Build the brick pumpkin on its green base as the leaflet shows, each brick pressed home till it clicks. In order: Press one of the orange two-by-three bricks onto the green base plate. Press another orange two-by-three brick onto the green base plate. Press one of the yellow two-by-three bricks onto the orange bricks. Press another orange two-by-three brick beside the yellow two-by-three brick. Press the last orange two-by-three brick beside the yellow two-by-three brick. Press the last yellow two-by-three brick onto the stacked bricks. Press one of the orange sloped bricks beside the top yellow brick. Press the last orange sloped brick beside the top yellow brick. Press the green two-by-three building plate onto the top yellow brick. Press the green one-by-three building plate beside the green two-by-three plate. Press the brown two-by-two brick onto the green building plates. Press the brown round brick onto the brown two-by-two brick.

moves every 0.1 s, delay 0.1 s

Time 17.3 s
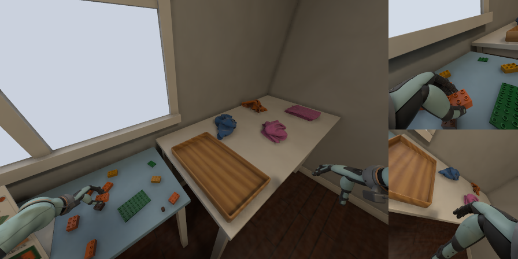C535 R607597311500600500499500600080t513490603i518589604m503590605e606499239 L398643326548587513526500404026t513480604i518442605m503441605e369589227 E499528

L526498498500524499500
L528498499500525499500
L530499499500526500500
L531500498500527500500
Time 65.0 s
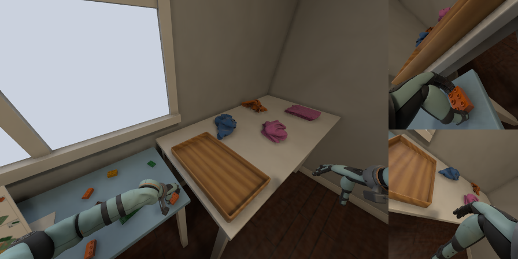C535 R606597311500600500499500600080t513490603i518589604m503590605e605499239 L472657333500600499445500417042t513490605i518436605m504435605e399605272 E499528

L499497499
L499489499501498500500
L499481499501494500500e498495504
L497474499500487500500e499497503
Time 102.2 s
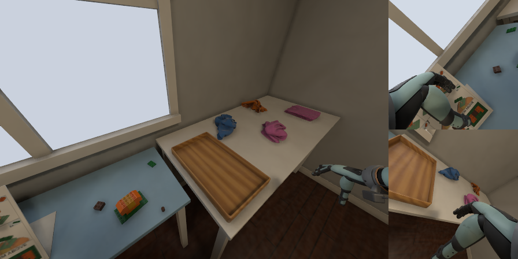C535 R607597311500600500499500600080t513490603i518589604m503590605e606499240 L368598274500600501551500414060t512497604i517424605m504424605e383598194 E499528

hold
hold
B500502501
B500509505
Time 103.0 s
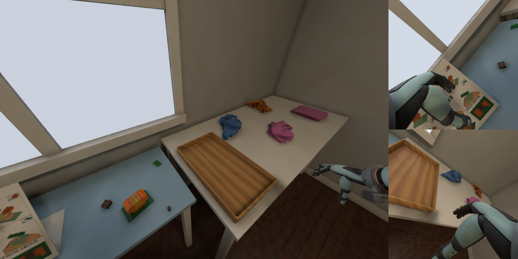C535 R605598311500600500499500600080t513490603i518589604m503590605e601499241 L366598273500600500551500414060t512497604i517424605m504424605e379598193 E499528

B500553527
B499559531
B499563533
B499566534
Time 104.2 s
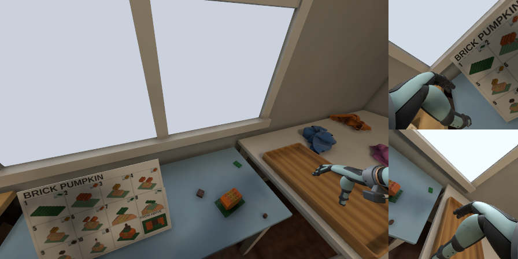C535 R607597311500600500499500600080t513490603i518589604m503590605e605499240 L368599273500600500551500414060t512497604i517424605m504424605e382598193 E499528

B500521511
B500510505
hold
hold
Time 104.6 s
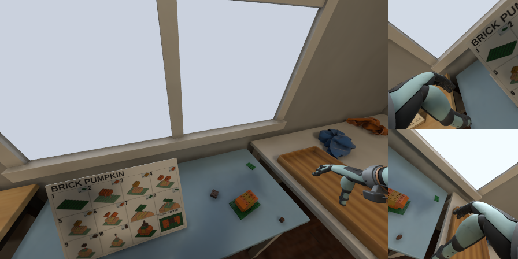C535 R608597311500600500499500600080t513490603i518589604m503590605e608499240 L369599274501600500551500414060t512497604i517424605m504424605e384598194 E499528

hold
hold
hold
hold
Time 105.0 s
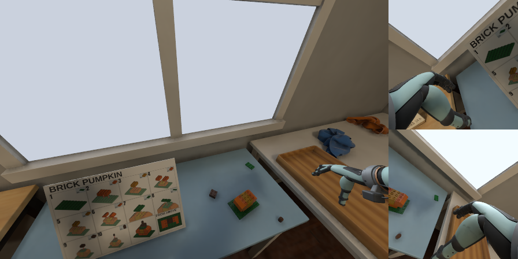C535 R606598311500600500499500600080t513490603i518589604m503590605e605499240 L367598273500600500551500414060t512497604i517424605m504424605e382598194 E499528

hold
hold
hold
R500502499 L500501499e496488489
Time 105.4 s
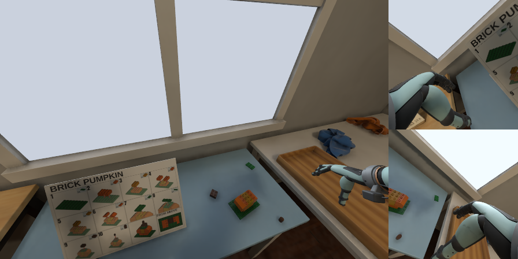C535 R607597311500600500499500600080t513490603i518589604m503590605e606499240 L368598273500600500551500414060t512497604i517424605m504424605e383598194 E499528

R500510500e500510502 L499509499e490471475
R500518500499500500500e498518504 L500518499499500500500e490467472
R500523500e501523502 L501523500e495473478
R500524501e506526499 L500524501e499480484
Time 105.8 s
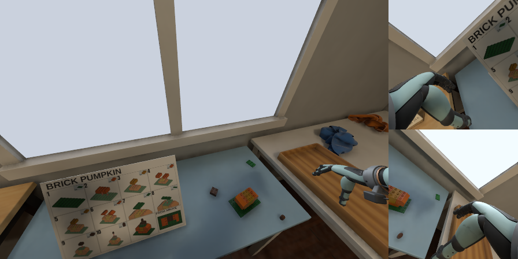C536 R607598308500600499499501600080t513490603i518589604m503590605e607500238 L368598271500600498551499414060t512497604i517424605m504424605e379580181 E499528

R501522500e503524499 L500521500e502487489
R501518498e497519499 L500517499e504489492
R500511498501500500500e487512501 L500512498501500500500e505488493
R499502498e486503501 Le505485495
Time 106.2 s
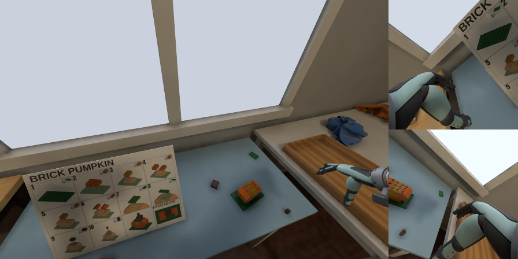C539 R607596302500600499499501600080t513490603i518589604m503590605e606498231 L367597264500600499551499414060t512497604i517424605m504424605e380562171 E499528

Re493499500 L500499498501500500500
Le501495498
L500499498
hold
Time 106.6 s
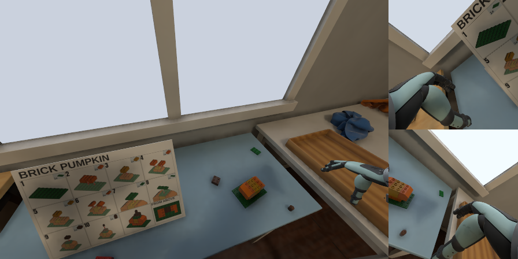C540 R607593300500600500499500600080t513490603i518589604m503590605e604494230 L368594262500600500551500414060t512497604i517424605m504424605e381556168 E499528

hold
R501500501501500499500
R502500506502499499500
R504501513503497498500
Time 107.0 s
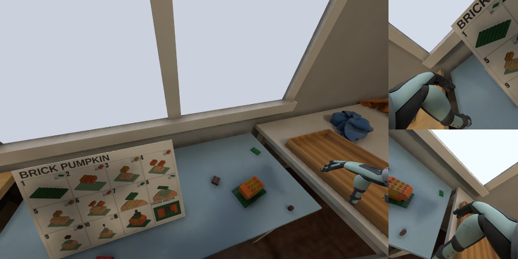C540 R607594301501600501498499600080t513490603i518589604m503590605e606496229 L368594263500600500551500414060t512497604i517424605m504424605e381556168 E499528

R506502521505496496500e522520501
R507502529506496495500e530530500
R507503535507496495500e534538503
R507504539508497495500e535547506
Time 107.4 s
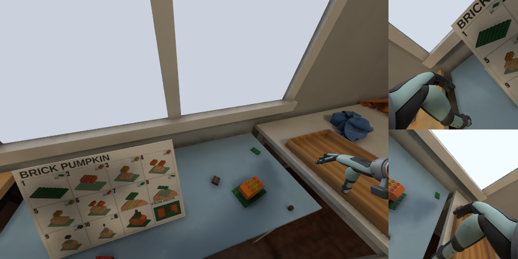C540 R609595312506600508492493599080t513490603i518589604m503590605e617507231 L368594263500600500551500414060t512497604i517424605m504424605e381556169 E499528

R505505543507497495500e533555510
R502506545506497496500e529562516
R498508544505498497500e522566521
R494510541502498498500e514569525
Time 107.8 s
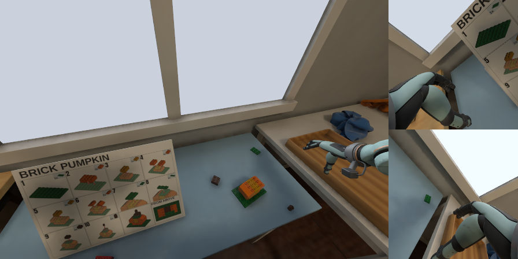C540 R611598331511598517487485598080t513490603i518589604m503590605e629534238 L368594263500600500551500414060t512497604i517424605m504424605e381556168 E499528

R487514538499497499500e504570531
R481517534497495500500e496567531
R476519529495494502500e487561534 L500499499
R471519523494492503500e481555532
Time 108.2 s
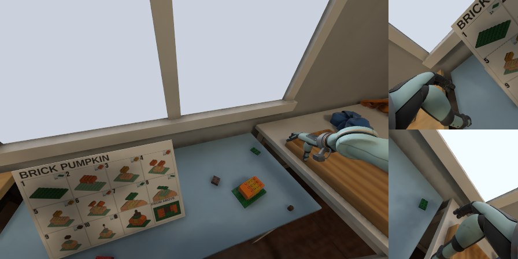C540 R604606347510599514481488597080t513490603i518589604m503590605e628562251 L368594262500600500551500414060t512497604i517424605m504424605e381556168 E499528

R467518517494491504500e477548529
R467517513494490504500e475540526
R469514509494490503500e476531523
R474511505495492503500e480523518
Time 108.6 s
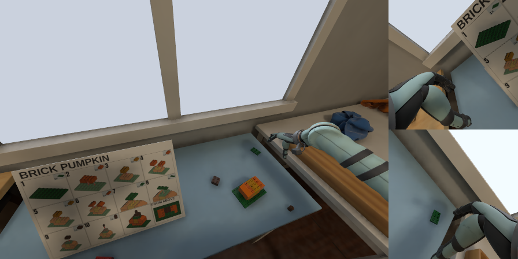C540 R590614355503600504467497594080t513490603i518589604m503590605e618580263 L368594262500600500551500414060t512497604i517424605m504424605e381556168 E499528

R482507503497494502500e485516512
R490503501499497501500e491509506
R496500499
R500499499500500500500
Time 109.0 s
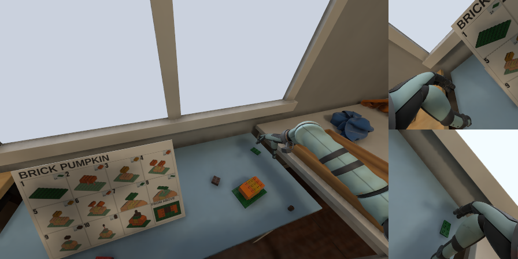C540 R583618356500600500460500592080t513490603i518589604m503590605e614585266 L368594262500600500551500414060t512497604i517424605m504424605e381556168 E499528

hold
R500498499
hold
Ri499500500m500493500
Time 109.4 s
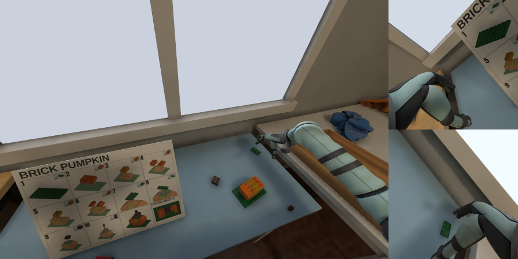C540 R583618356500600500460500592080t513490603i518589604m503590605e614584266 L368594262500600500551500414060t512497604i517424605m504424605e381556168 E499528

Ri497500500m500474495
Ri496500500m501455478
Ri496500500m502456461
Rm501473463
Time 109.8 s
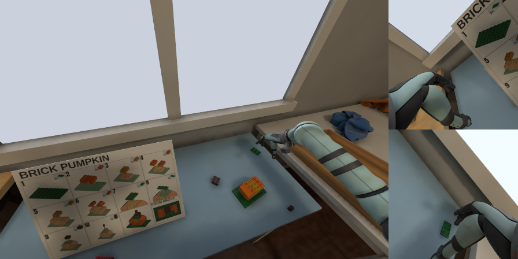C540 R583618356500600500460500592065t513490603i514589604m504546586e614584266 L368594262500600500551500414060t512497604i517424605m504424605e381556168 E499528

Rm500490478
Rm501498494
Rm500499497
R500499501t500503501i500497501
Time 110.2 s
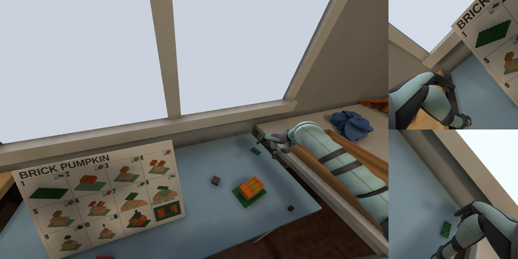C540 R583618356500600500460500592060t513489603i513588604m505537564e614584266 L368594262500600500551500414060t512497604i517424605m504424605e381556168 E499528

R501501508500499500500t500508501i500492498m500500498
R503504517500497500500t500511497i500488493
R504509526500494500500t500512493i500489490
R504515530500491500500t500508492i500497494
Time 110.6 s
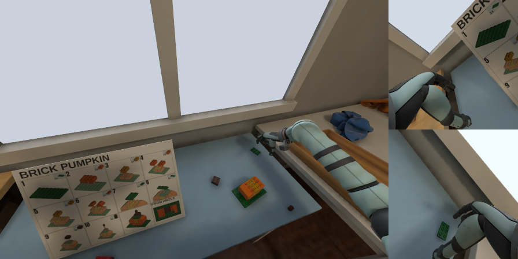C540 R584620363500600500456500590042t513501602i513574599m505537562e609585273 L368594262500600500551500414060t512497604i517424605m504424605e381556168 E499528

R503522525501489500500t500503494i500499496
R502527517501489500500t500502499i500497499
R501524507501491500500t500507500i500491498m500500498
R500517501501494500500t500501498i500500499m500501500
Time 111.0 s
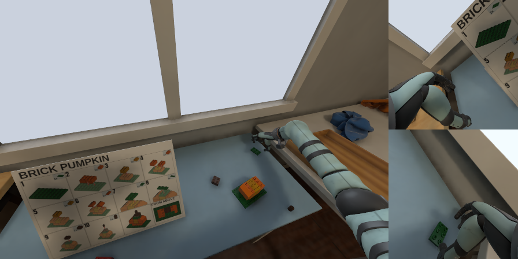C540 R585631371499600500442500581035t513506597i513571596m505537562e598586281 L368594262500600500551500414060t512497604i517424605m504424605e381556168 E499528

R501507499m500500501
R500501499i500505500m500500501
hold
hold
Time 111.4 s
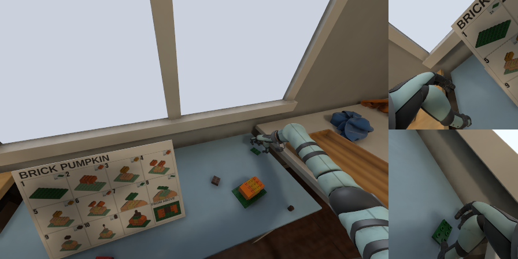C540 R585633372499600500440499580036t513506595i513573595m505537563e597586282 L368594262500600500551500414060t512497604i517424605m504424605e381556168 E499528

hold
hold
R501497498
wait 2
R500499499500499500500
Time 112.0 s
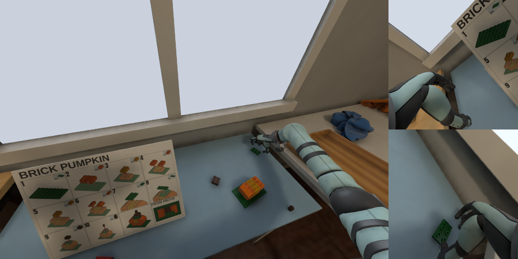C540 R585633371499600500440499580036t513506595i513573595m505537563e597586282 L368594262500600500551500414060t512497604i517424605m504424605e381556168 E499528

R500502501
R499506502
R499509502500500499500
R500510502
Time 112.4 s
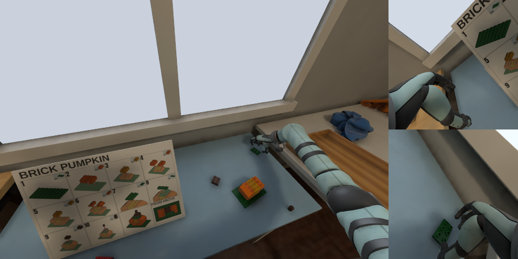C540 R585635372500600500440500580036t513506595i513573595m505537563e595586283 L368594262500600500551500414060t512497604i517424605m504424605e381556168 E499528

R500509501
R500507500
R500505499
R500503498
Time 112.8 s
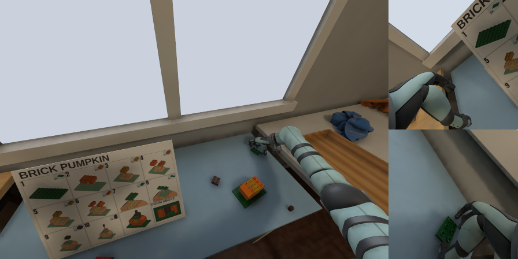C540 R585640373500600500440500580036t513506595i513573595m505537563e593587284 L368594262500600500551500414060t512497604i517424605m504424605e381556168 E499528

hold
hold
hold
R500500499t500504496i500495496
R500501499
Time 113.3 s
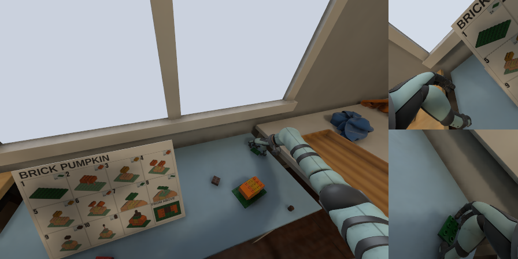C540 R585641373500600500440500580036t513506594i513572594m505537563e593587284 L368594262500600500551500414060t512497604i517424605m504424605e381556168 E499528

R500501499t500504497i500495497
R500500499t500505498i500496499
Ri500495500
R501499499t500501500i500497499
Rt500506500i501491498m500500498
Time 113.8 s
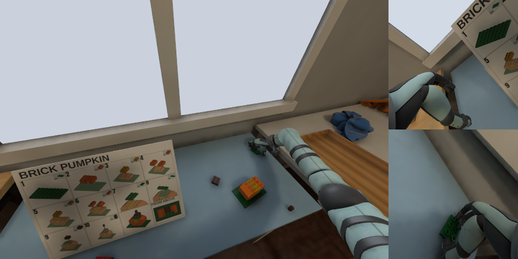C540 R585641373500600500440500580028t513512591i513567592m505537563e592587285 L368594262500600500551500414060t512497604i517424605m504424605e381556168 E499528

R500499499t500512498i502486495m500500497
R500496499t501515497i502485495
R501493498t501516496i502485495m500500497
R501485499t501516496m500500497
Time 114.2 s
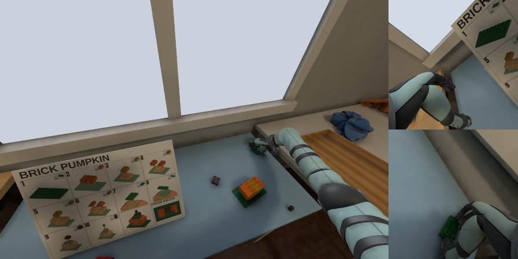C540 R585641373500600500440500580027t513512592i513566591m505537560e593587284 L368594262500600500551500414060t512497604i517424605m504424605e381556168 E499528

R500475499t501517495i503484495
R499464497500501500500m500500497
R498456494500502500500
R494457485500502500500
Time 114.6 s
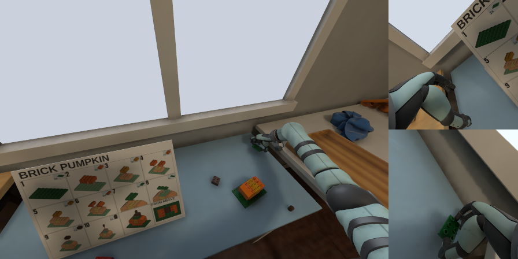C540 R585629372501600500441500580026t514513592i514566592m505537556e599584282 L368594262500600500551500414060t512497604i517424605m504424605e381556168 E499528

R489464474500502501500i502482494m500500498
R484477464500502501500
R480488458499502501500
R479495456499502501500m500501498
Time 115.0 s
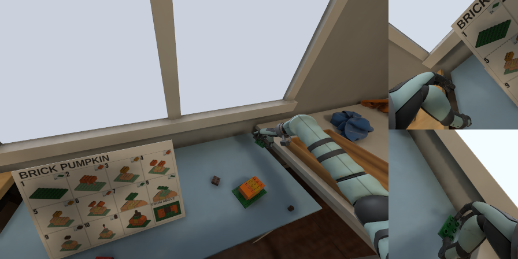C540 R579616360501600501443500582026t514513592i514566592m505537554e611584270 L368594262500600500551500414060t512497604i517424605m504424605e381556168 E499528

R479499455499502501500
R479500455499502501500
R480499455500502501500
R480499456500502501500
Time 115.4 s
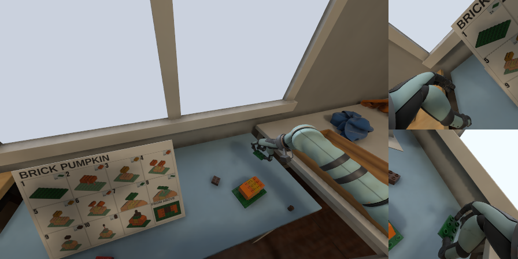C540 R570615341501600500447500584027t514513592i514566592m505538553e619585258 L368594262500600500551500414060t512497604i517424605m504424605e381556168 E499528

R479500456499502501500
R480501456499502501500e508501480
R482502460e505503482
R488508473499501500500
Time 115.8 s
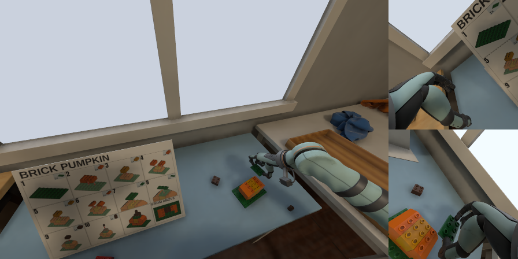C540 R561616322500600501449500586027t514513592i514566592m505538553e623585248 L368594262500600500551500414060t512497604i517424605m504424605e381556168 E499528

R494513487499502500500
R498509495
hold
hold
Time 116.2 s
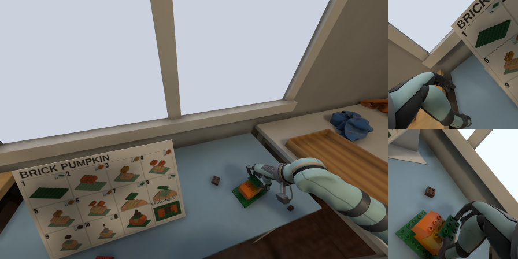C540 R558620317500600500451500587027t514513592i514566592m505538553e622587246 L368594263500600500551500414060t512497604i517424605m504424605e381556168 E499528

hold
R500504499499498502500
R499508498499498504500
R499507498499499503500
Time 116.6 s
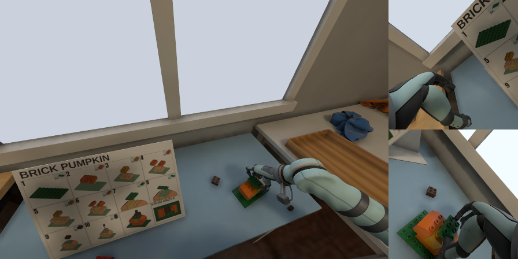C540 R558622316497600499449500586027t514513592i514566592m505538553e622588245 L368594262500600500551500414060t512497604i517424605m504424605e381556168 E499528

R500504499
R500503499
R500503499
R500504499
